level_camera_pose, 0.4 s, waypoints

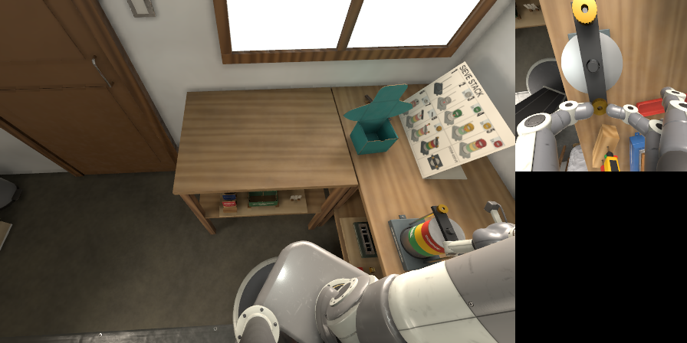R 584 668 100, 9 100 -1, 99 -9 -13, 19, tips 0 -24 158, 30 106 171, 0 18 161, -30 112 167. Base. Camera 874, 0 88 48, 100 0 0
R646667275509600499599491487019t500500500i500500500m500500500r500500500 B500500500

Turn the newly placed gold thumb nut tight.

R645667274505600493562491422004t500513493i500496502m500476485r500491505
